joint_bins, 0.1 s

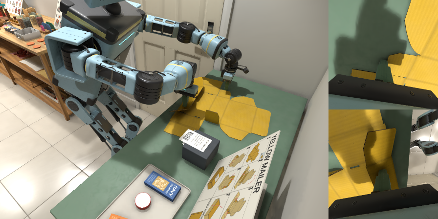R joints 110 16 -100 94 -98 79 1, 473 -26 37, 0 -1 -100, -98 20 0, 0. L joints 107 16 -97 39 -90 77 -166, 673 227 14, 1 2 -100, -16 -99 -2, 0. Torso joints 402. Base. Camera 626 -886 715, -23 74 -64, 96 29 0

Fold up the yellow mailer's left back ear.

128 128 128 128 128 128 128 0 130 129 128 130 128 131 128 0 128 128 128 128
